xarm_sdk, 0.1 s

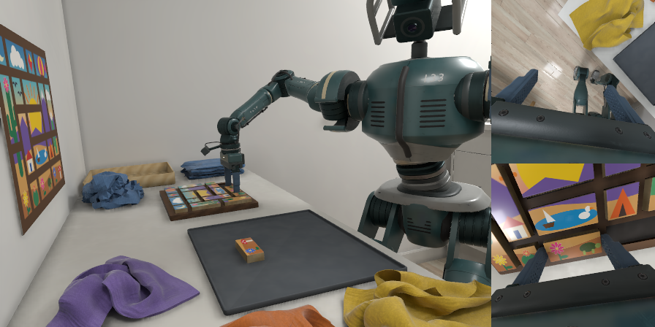R 190 -548 34, 1 0 -100, -49 -87 0, 89. L 394 282 295, 0 0 -100, 0 -100 0, 110. Base. Camera 1042 314 338, -72 -67 -18, -67 74 -6
right.set_servo_cartesian([190.1, -547.6, 34.5, -179.8, -0.5, -29.0])
right.set_gripper_position(688)
left.set_servo_cartesian([393.6, 282.5, 295.2, 180.0, 0.0, 0.1])
left.set_gripper_position(850)
base.move(0.0, 0.0, 0.0)

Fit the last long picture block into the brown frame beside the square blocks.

right.set_servo_cartesian([190.9, -546.5, 49.5, -179.9, -0.5, -29.1])
right.set_gripper_position(781)
left.set_servo_cartesian([393.5, 282.4, 295.3, 180.0, 0.0, 0.1])
base.move(-0.2, 0.0, 0.0)
